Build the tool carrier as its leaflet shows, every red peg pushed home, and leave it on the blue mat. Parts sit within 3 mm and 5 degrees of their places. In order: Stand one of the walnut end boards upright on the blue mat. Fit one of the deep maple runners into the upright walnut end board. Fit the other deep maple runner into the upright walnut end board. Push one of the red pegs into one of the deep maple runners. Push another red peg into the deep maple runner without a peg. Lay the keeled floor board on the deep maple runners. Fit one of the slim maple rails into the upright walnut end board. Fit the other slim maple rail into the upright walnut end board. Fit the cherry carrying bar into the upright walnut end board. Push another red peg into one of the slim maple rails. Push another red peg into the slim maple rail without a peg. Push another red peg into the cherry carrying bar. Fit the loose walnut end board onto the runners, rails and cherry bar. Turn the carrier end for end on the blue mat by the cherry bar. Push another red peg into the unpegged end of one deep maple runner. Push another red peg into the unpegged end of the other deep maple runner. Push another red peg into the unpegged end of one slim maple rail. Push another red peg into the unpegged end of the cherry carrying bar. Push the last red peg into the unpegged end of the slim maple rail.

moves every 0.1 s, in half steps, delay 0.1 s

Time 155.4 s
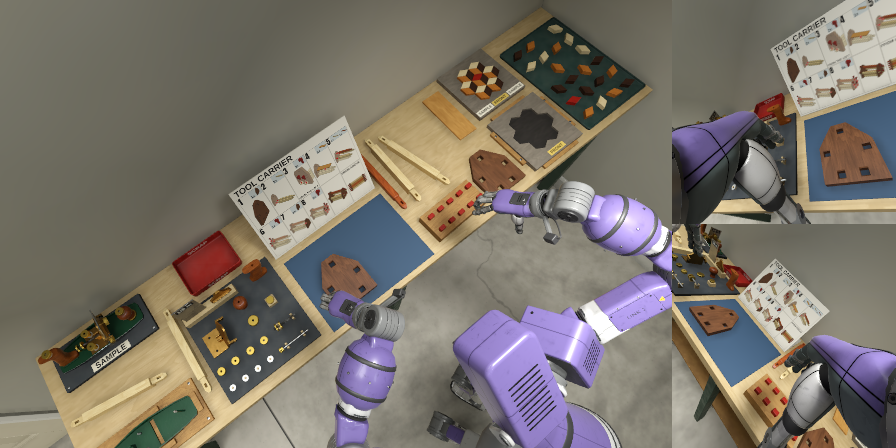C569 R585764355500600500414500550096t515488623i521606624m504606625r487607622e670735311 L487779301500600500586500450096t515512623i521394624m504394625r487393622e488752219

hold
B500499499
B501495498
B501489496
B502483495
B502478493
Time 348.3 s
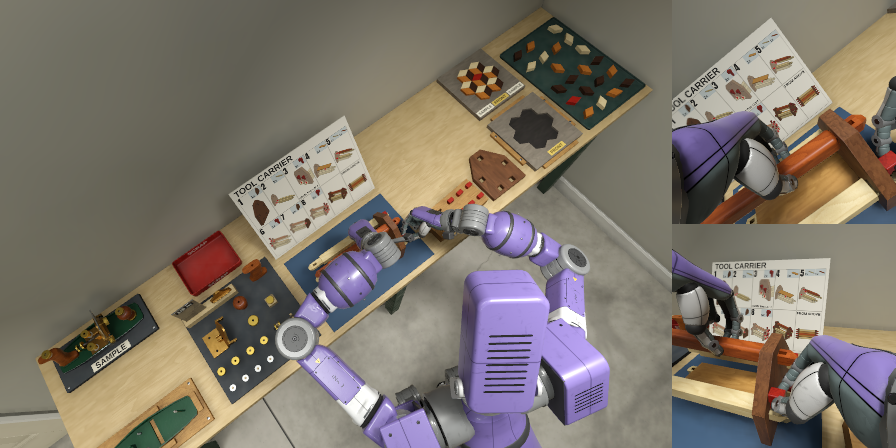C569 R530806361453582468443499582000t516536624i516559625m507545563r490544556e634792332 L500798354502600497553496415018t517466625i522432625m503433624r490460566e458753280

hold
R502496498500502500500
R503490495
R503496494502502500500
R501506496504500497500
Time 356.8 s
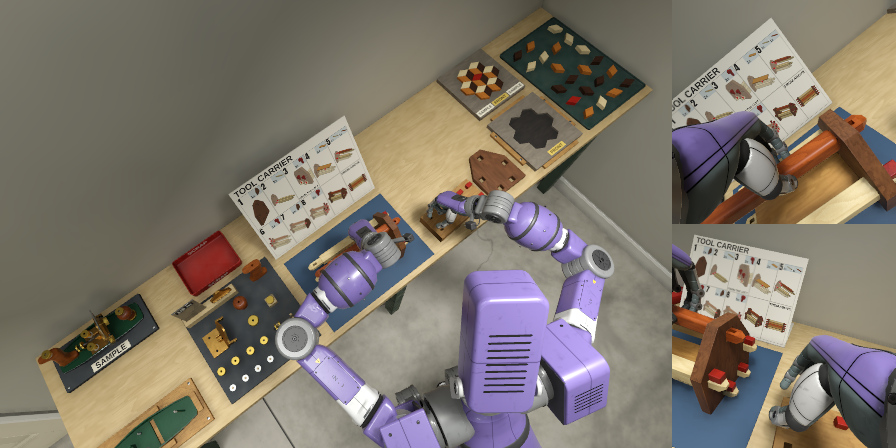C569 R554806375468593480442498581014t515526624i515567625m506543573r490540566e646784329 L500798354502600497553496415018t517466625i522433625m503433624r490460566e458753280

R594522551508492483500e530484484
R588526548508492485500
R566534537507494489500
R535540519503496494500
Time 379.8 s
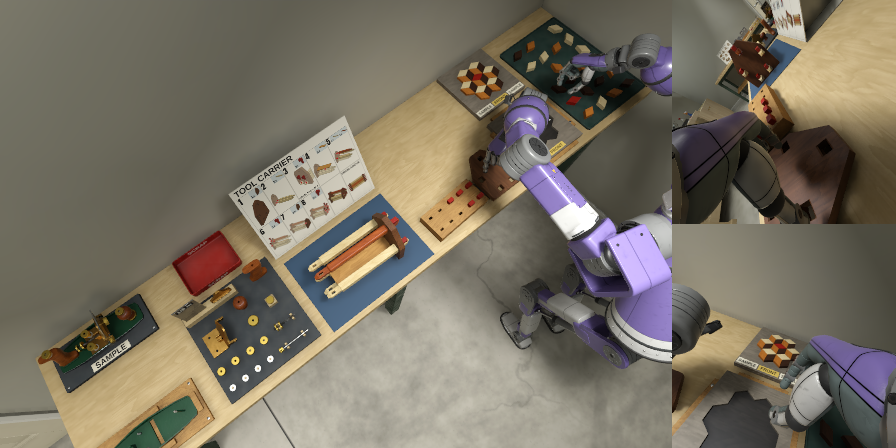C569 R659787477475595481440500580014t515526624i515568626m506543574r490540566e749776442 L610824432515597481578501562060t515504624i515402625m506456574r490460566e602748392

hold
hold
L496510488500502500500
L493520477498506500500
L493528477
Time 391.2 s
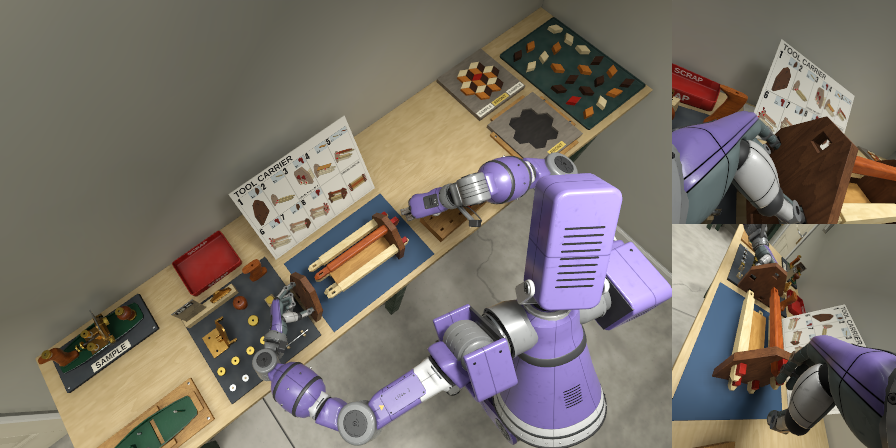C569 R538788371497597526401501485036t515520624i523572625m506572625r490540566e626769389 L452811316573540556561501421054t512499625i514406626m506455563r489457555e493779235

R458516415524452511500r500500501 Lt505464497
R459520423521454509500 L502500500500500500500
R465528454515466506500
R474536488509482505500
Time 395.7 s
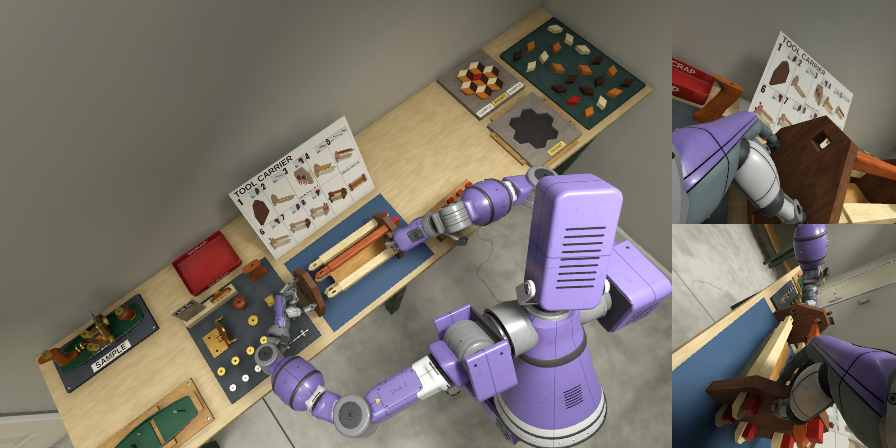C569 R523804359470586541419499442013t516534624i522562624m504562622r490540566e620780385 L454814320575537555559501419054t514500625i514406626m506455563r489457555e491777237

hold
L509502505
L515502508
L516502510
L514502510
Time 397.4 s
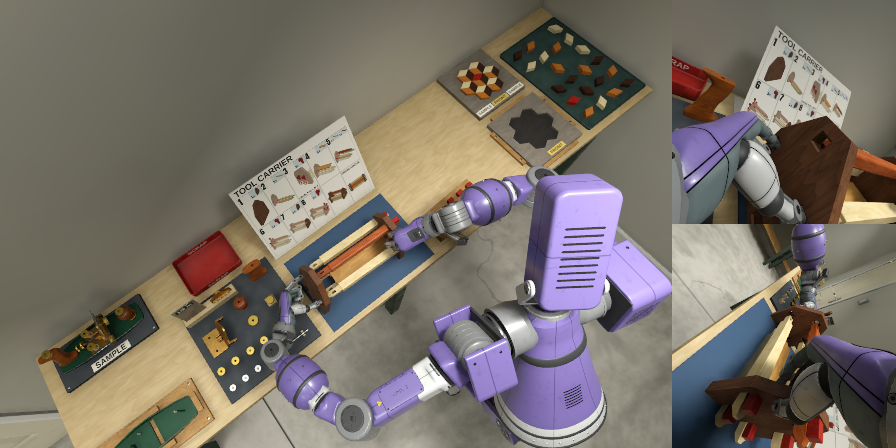C569 R523804359470586541419499442013t516534624i522562624m504562622r490540566e620780385 L457815323575537555559501419054t514499625i514406626m506455563r489457555e493778236

L486498490
hold
hold
hold
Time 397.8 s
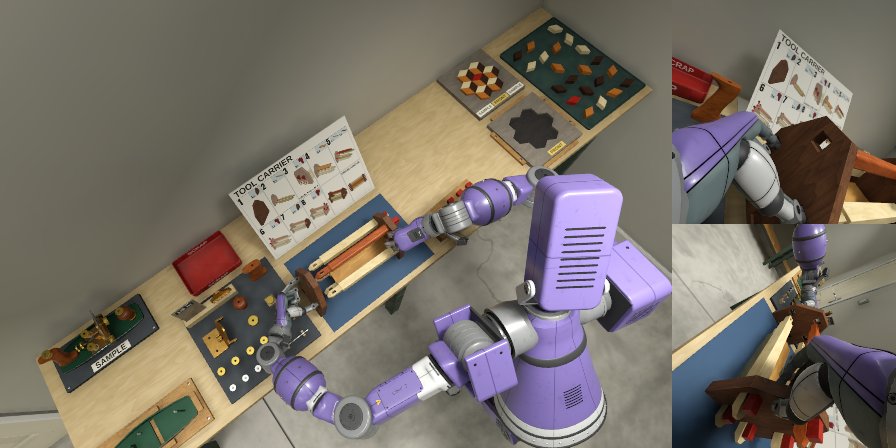C569 R523804359470586541419499442013t516534624i522562624m504562622r490540566e620780385 L455815321575537555559501419054t514499625i514406626m506455563r489457555e492778237

hold
R505512503
R507512505
hold
hold
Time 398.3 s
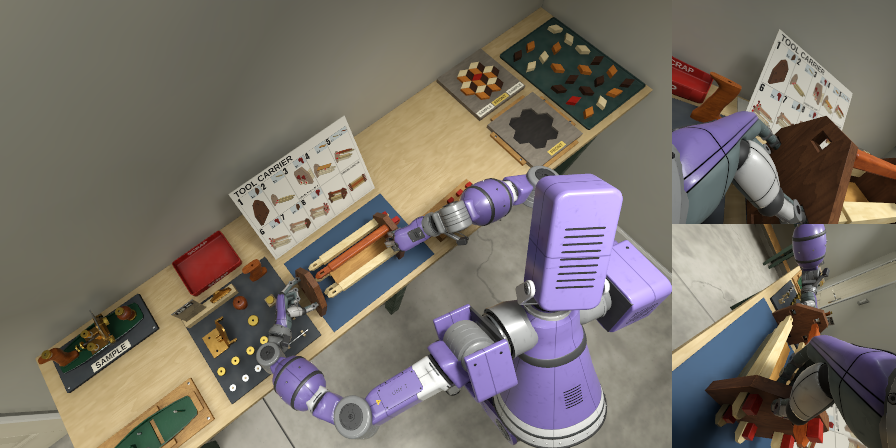C569 R523804359470586541419499442013t516535624i523563624m504563623r490540566e621780386 L455815321575537555559501419054t514499625i514406626m506455563r489457555e492778237

hold
L505500505500498498500
L511500509
L514500510
L511500509
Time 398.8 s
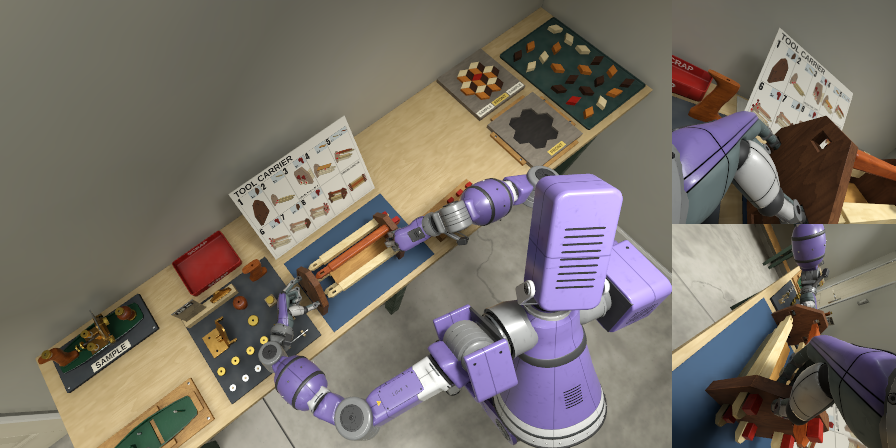C569 R523804359470586541419499442013t516535624i523563624m504563623r490540566e621780386 L456815322575536556560500420054t514499625i514406626m506455563r489457555e492778236

L509500507
L511500507
L511500509
L509500509
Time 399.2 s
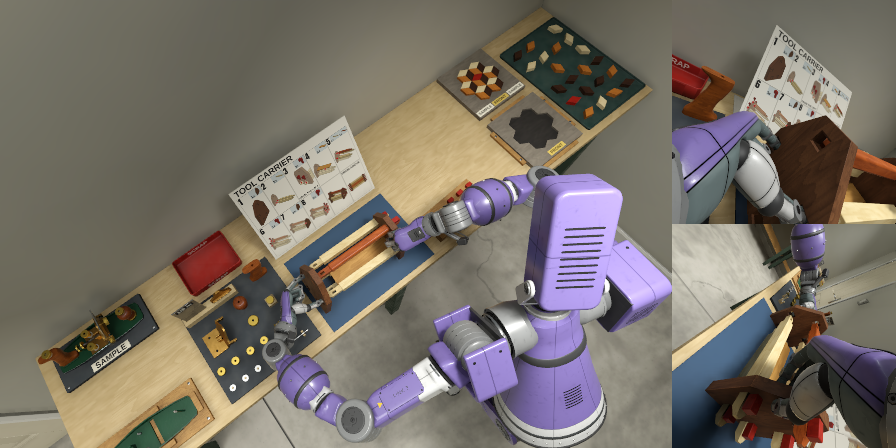C569 R523804359470586541419499442013t516535624i523563624m504563623r490540566e621780386 L458815323575536556560501420054t514499625i514406626m506455563r489457555e493778235

L507500505
hold
hold
hold
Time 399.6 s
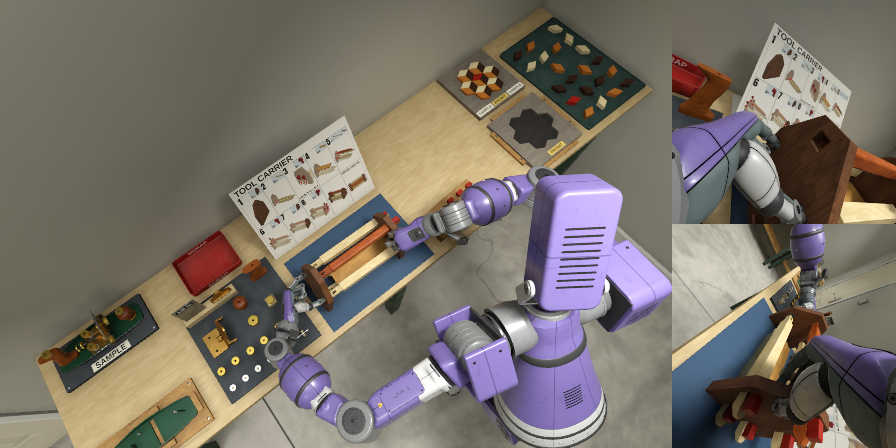C569 R523804359470586541419499442013t516535624i523563624m504563623r490540566e621780386 L460815324575536556560500420054t514499625i514406626m506455563r489457555e493779235

L500500502t501480500i502521501
L500502502t500498500i500502500
Lt500501500i500499500
Lt500501500i500499500
Lt500501501i500499501
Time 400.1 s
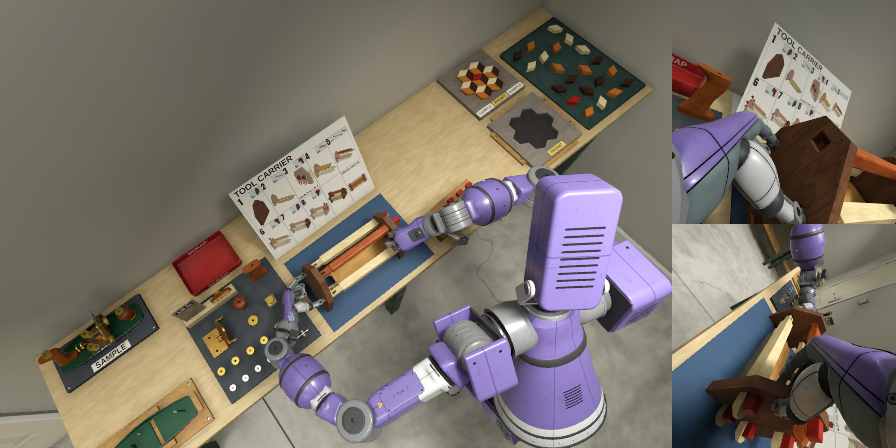C569 R523804359470586541419499442013t516535624i523563624m504563623r490540566e621780386 L460815324575536556560501420056t513501624i514405625m506455563r489457555e493779235

Lt500502501i500498501
hold
Lt501505499i501497499m500501504r500501503
Lt502506499i501496499m500502507r501502506
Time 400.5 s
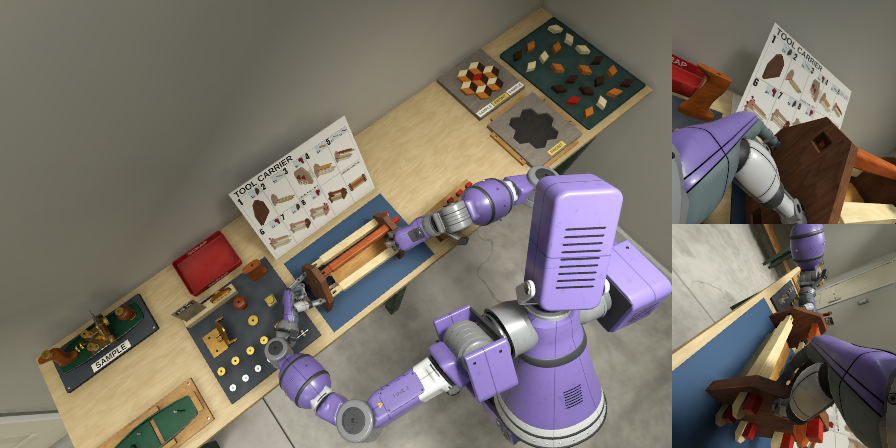C569 R523804359470586541419499442013t516535624i523563624m504563623r490540566e621780386 L460815324575536556560501420061t513504625i513402626m506455563r489457555e493779235

Lt502506498i501494498m500502507r501502508
L500500500t502505499i501495499m500500506
Lt502505499m500499504r500500504
Li501495499m500499503
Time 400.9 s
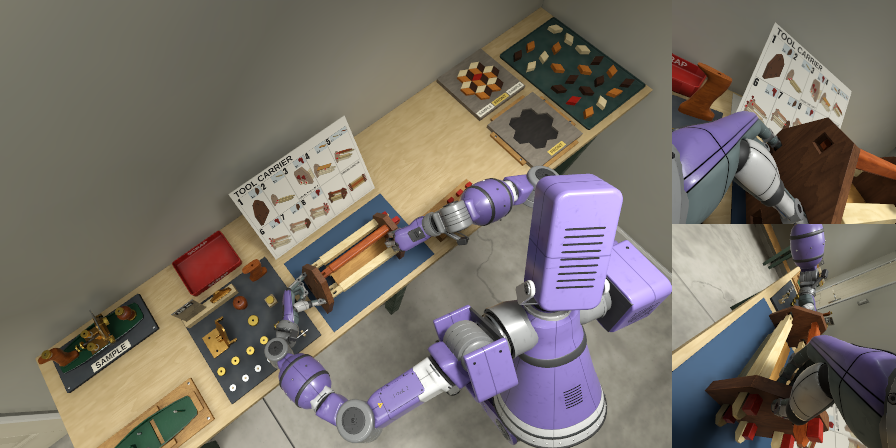C569 R523804359470586541419499442013t516535624i523563624m504563623r490540566e621780386 L460815324574536556560501420064t514508624i515400626m506457572r490460564e493779235

Lm500500502r500500502
L495500497t502505498i501495498
L489498491i501494498
L482498488t502506499i501493498
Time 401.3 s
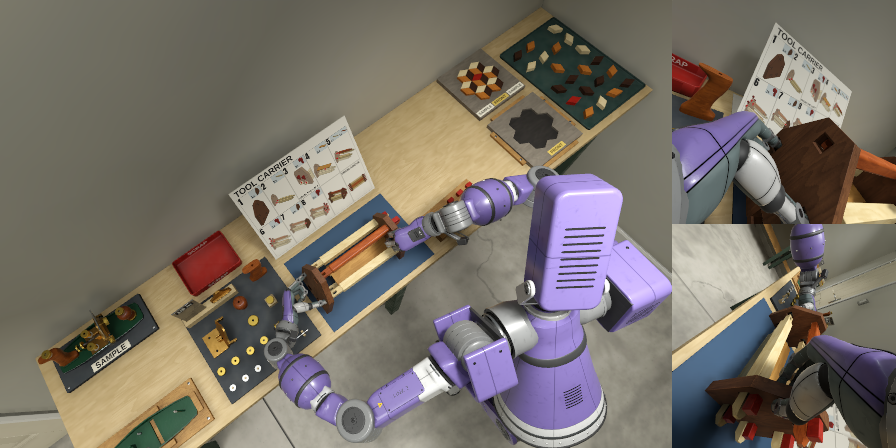C569 R523804359470586541419499442013t516535624i523563624m504563623r490540566e621780386 L459816324575536556560501420064t515508624i515401626m506457574r490460566e493779235

L482498490
L489500493i500492497
hold
Lt501506498i501491497
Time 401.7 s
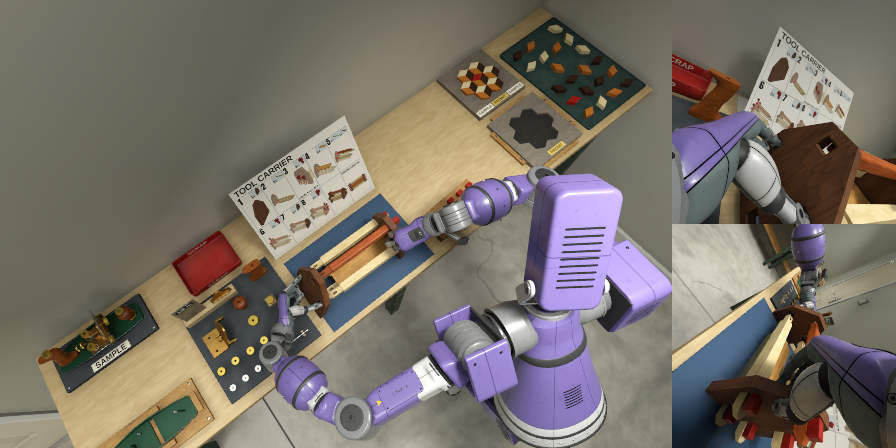C569 R523804359470586541419499442013t516535624i523563624m504563623r490540566e621780386 L456815322574536556560501420064t515507624i515400625m506457574r490460566e492778236

Lt501505498
hold
L498498498t502506498i501491497
L495498495t502506499
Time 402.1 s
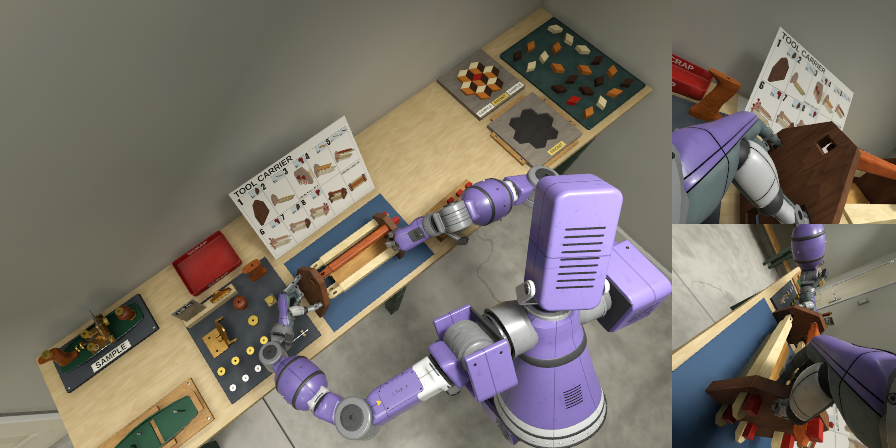C569 R523804359470586541419499442013t516535624i523563624m504563623r490540566e621780386 L456815322575536556560501420063t515505624i515398625m506457574r490460566e492778236

L491498491t503506499
L489498491t502504499
L491498493t502503499
Lt502502499
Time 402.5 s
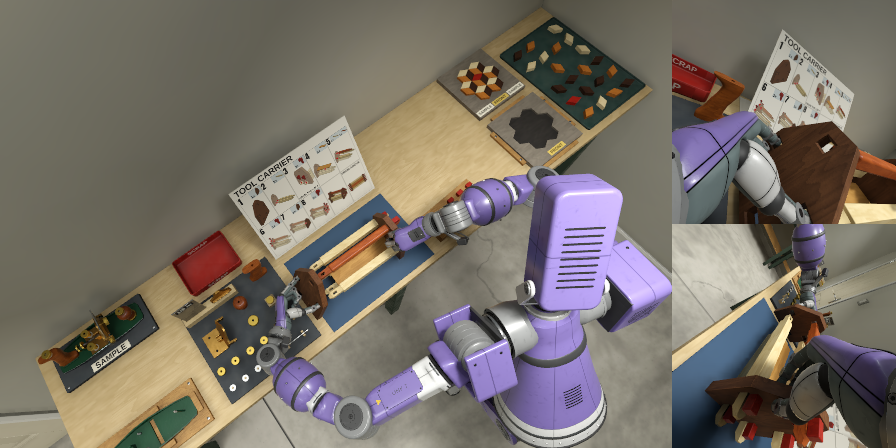C569 R523804359470586541419499442013t516535624i523563624m504563623r490540566e621780386 L454815320575536556560501420062t516504624i515396624m506457574r490460566e492778237

Lt502501500
hold
Li500496498
Li500497499
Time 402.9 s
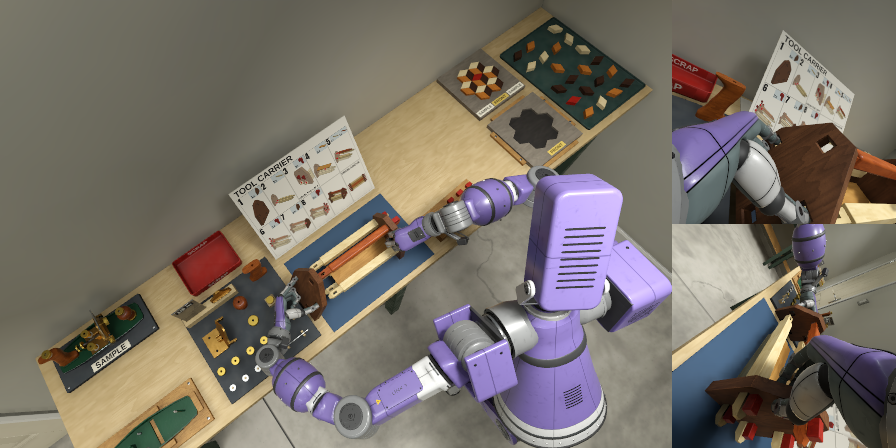C569 R523804359470586541419499442013t516535624i523563624m504563623r490540566e621780386 L454815320575536556560501420061t516501625i515394624m506457574r490460566e492778237

hold
Li501498500
L497498496i501499500
L493498493t501503499
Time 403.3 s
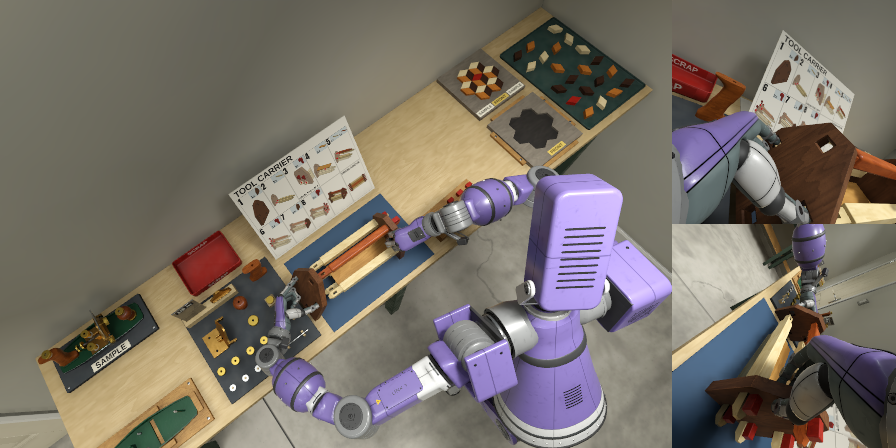C569 R523804359470586541419499442013t516535624i523563624m504563623r490540566e621780386 L454815320575536556560501420061t516502625i515394624m506457574r490460566e492778237

L491498491i501500500
L491498491500498500500
Lt501502500i501500500
L498498498
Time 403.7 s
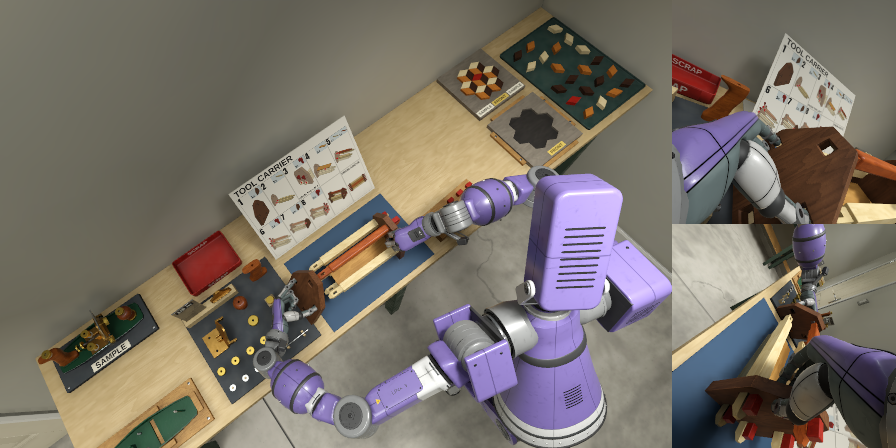C569 R523804359470586541419499442013t516535624i523563624m504563623r490540566e621780386 L452815318574536557561500420062t516503624i515396624m506457574r490460566e492778237

hold
Li501500500
hold
hold
hold
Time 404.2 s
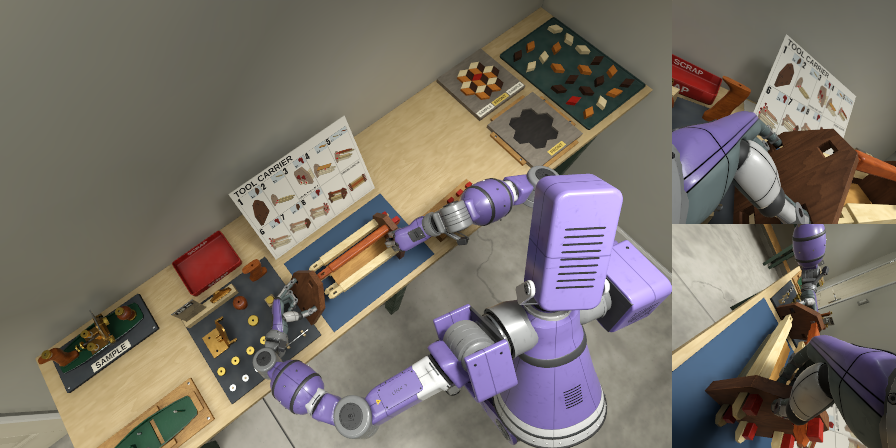C569 R523804359470586541419499442013t516535624i523563624m504563623r490540566e621780386 L452815318574536557561501421062t516504624i516396624m506457574r490460566e492778237

Li500501500
Li500502501
hold
Li499501501
Li499500500
hold
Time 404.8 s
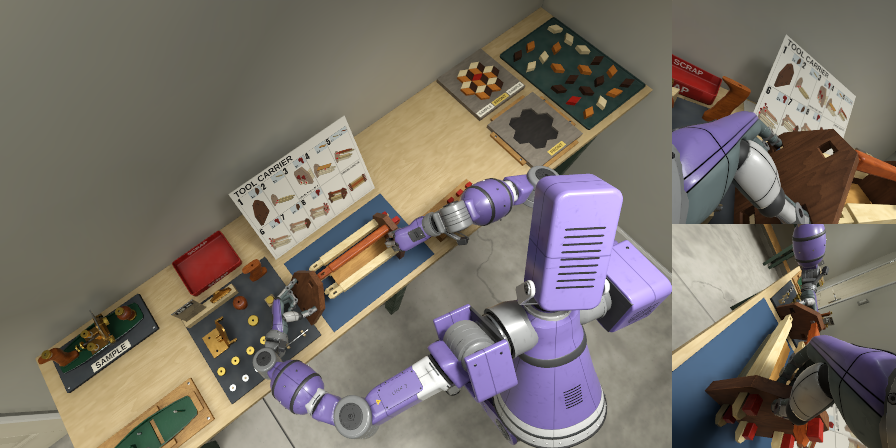C569 R523804359470586541419499442013t516535624i523563624m504563623r490540566e621780386 L452815318574536557561501421062t515504624i516398625m506457574r490460566e492778237

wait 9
Lt502501500
hold
hold
hold
Lt503500500
hold
hold
hold
hold
hold
hold
hold
hold
L500500500
hold
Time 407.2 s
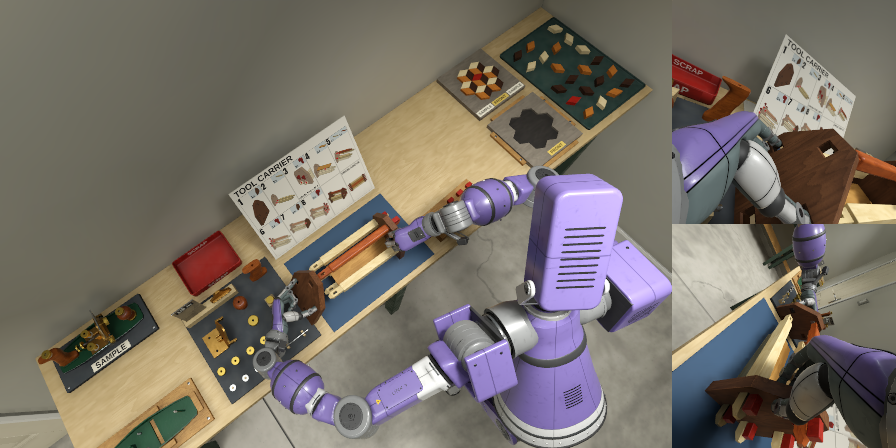C569 R523804359470586541419499442013t516535624i523563624m504563623r490540566e621780386 L452815318574536557561501420062t516504624i515398625m506457574r490460566e492778237

hold
hold
hold
hold
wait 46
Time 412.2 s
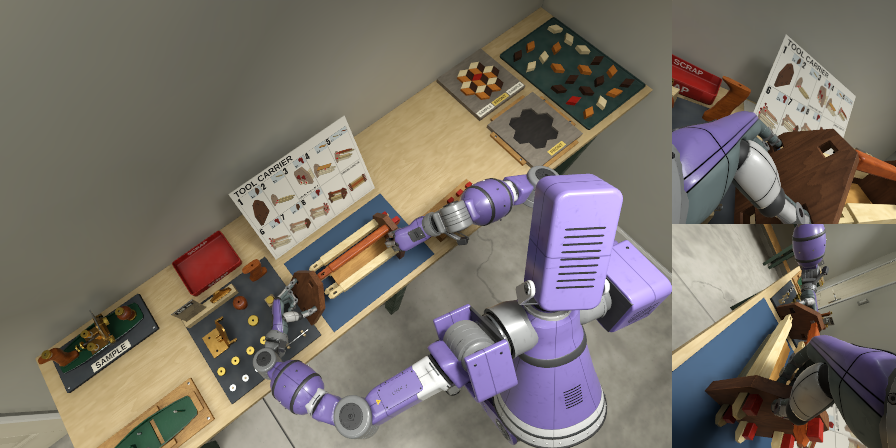C569 R523804359470586541419499442013t516535624i523563624m504563623r490540566e621780386 L452815318574536557561501420062t516504624i515398625m506457574r490460566e492778237

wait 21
L502502502t502499501i500502501
L505504503
L507506505
L506504503
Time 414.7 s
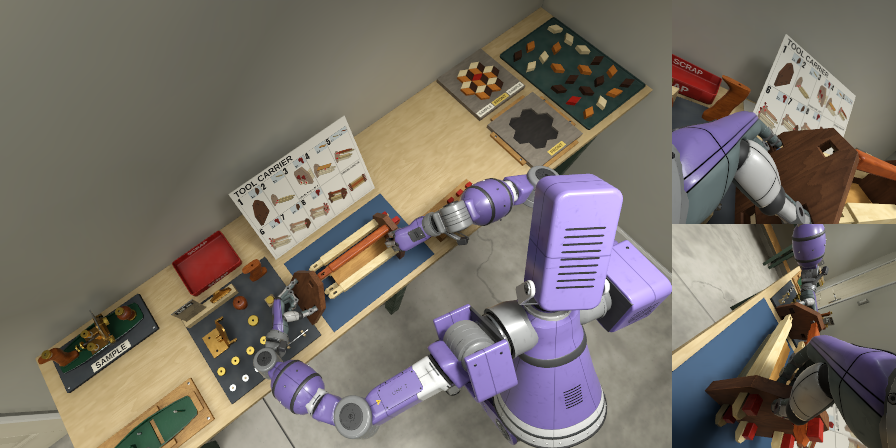C569 R523804359470586541419499442013t516535624i523563624m504563623r490540566e621780386 L452815318574536557561501421061t516504625i515399625m506457574r490460566e492778237

L504502501
Lt501500500
L500502502t500501500
Lt500502499
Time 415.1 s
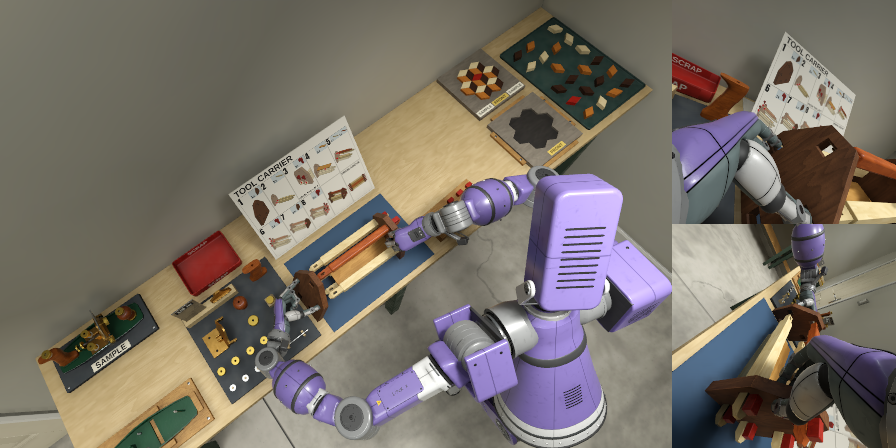C569 R523804359470586541419499442013t516535624i523563624m504563623r490540566e621780386 L453815318574536557561501420060t517503625i515400625m506457574r490460566e492778236

Lt499502500
Lt498502500
L500502500t498502500
hold
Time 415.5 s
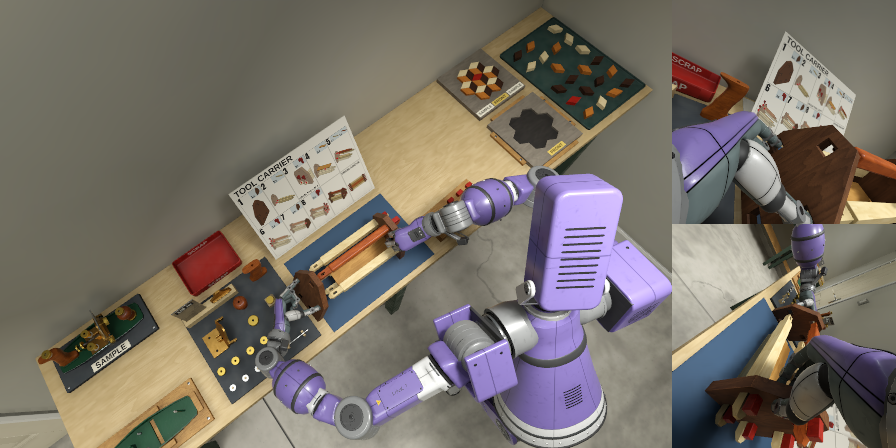C569 R523804359470586541419499442013t516535624i523563624m504563623r490540566e621780386 L453816318574536557561501421062t516505625i515400625m506457574r490460566e492778236

L502504502t499502499
L505504503
L507504505t499502499
L507504505t499503499
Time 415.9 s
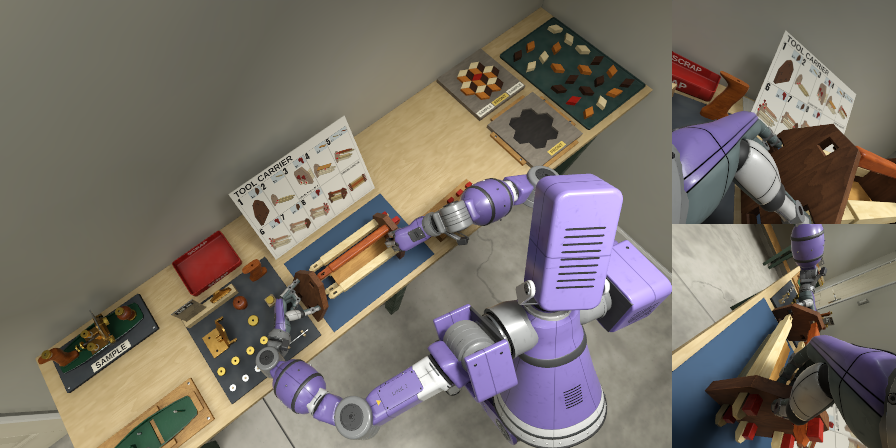C569 R523804359470586541419499442013t516535624i523563624m504563623r490540566e621780386 L454816319574536557561501421062t515505625i515400625m506457574r490460566e492779236

hold
hold
L500502500498500502500
hold
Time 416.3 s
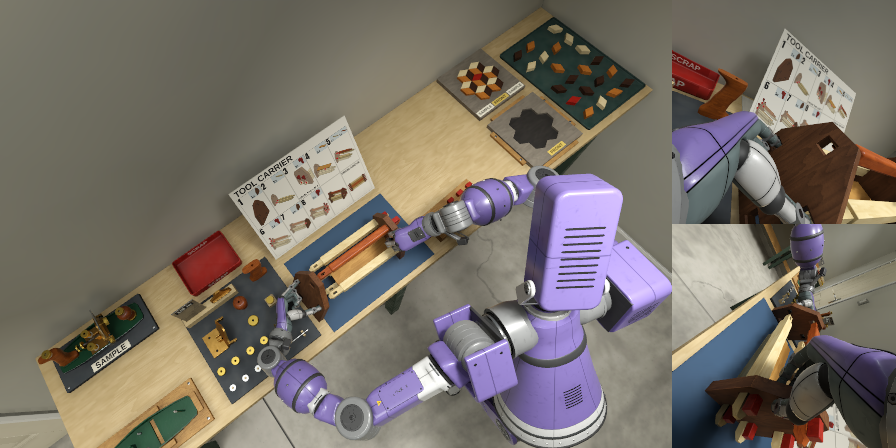C569 R523804359470586541419499442013t516535624i523563624m504563623r490540566e621780386 L454817319574536557561500421064t515507624i515400625m506457574r490460566e492779236

L500500500500500500500
hold
L500500502t499494500i500504500
hold
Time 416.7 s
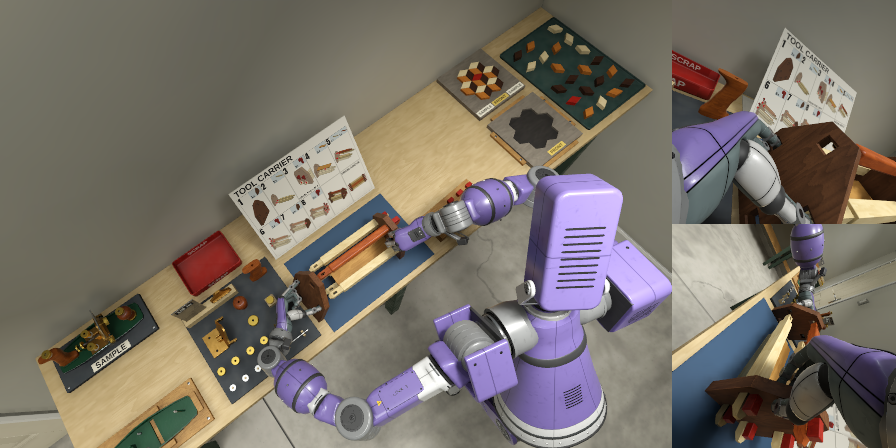C569 R523804359470586541419499442013t516535624i523563624m504563623r490540566e621780386 L454817319574537557561500421064t515507624i515400625m506457574r490460566e493779236

L502500502t499494500i500504500
Li500504500
Lt500493501i501506501
Lt500479501i501520502m500500498r500500498
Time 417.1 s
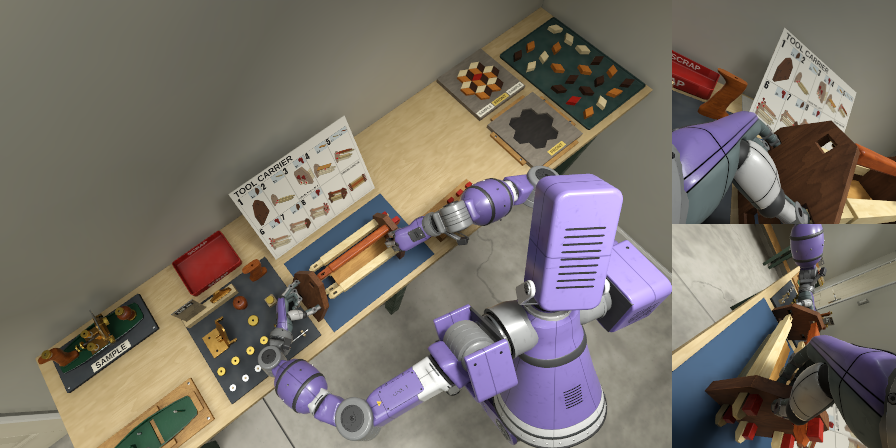C569 R523804359470586541419499442013t516535624i523563624m504563623r490540566e621780386 L455817319574537557561500421055t515501624i515404625m506457574r490460566e493779236

Lt501466499i502533500m500500497r500500497
L500500502t501462497i502537498m500500497r500500497
Li503537498m500500497r500500497
Lm500500497r500500497
Lm500500497r500500497
Li502538497m500500497r500500497
hold
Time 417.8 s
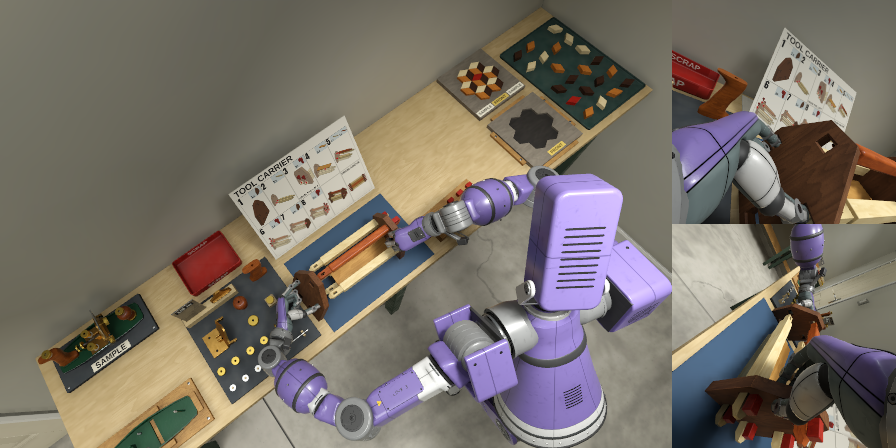C569 R523804359470586541419499442013t516535624i523563624m504563623r490540566e621780386 L455817319574537557561500421053t516499625i516405626m506456568r490459560e493779236

Lm500500497r500499497
hold
Lt502463496i502537497m500500497
Lm500499498r500499499
hold
